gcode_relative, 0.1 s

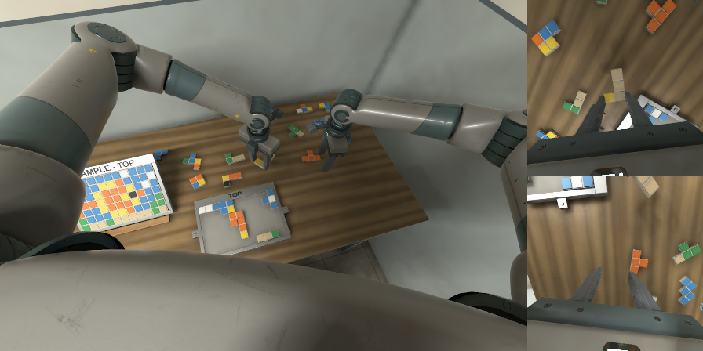R 578 -143 83, -1 0 -100, 98 19 -1, 63. L 542 86 68, 1 0 -100, -46 -89 0, 48. Base. Head 9 62. Camera 122 8 770, 46 7 -88, 15 -99 0

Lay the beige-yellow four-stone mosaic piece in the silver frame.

T1 G91 G1 X25.3 Y-15.7 Z-1.6 A-0.2 B0.0 C-1.1 S62.6
T2 G91 G1 X-28.8 Y3.1 Z1.9 A-0.1 B0.0 C-3.5 S37.9
